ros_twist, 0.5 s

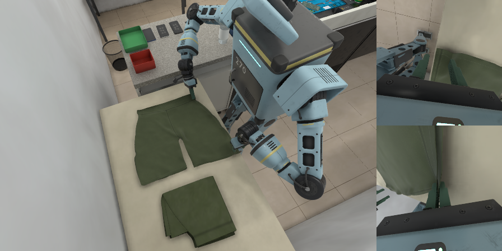R 273 -209 21, 0 57 -82, 0 -82 -57, 4. L 178 224 48, 0 -1 -100, 100 0 0, 44. Base. Camera 551 512 1041, -15 -46 -88, -93 36 -3

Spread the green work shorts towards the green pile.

right_twist: {linear: {x: 0.000, y: 0.000, z: 0.000}, angular: {x: 0.00, y: 0.00, z: 0.00}}
right_gripper: {position: 0.006}
left_twist: {linear: {x: 0.001, y: 0.000, z: -0.041}, angular: {x: 0.00, y: 0.00, z: 0.00}}
left_gripper: {position: 0.044}
cmd_vel: {linear: {x: 0.000, y: 0.000}, angular: {z: 0.000}}
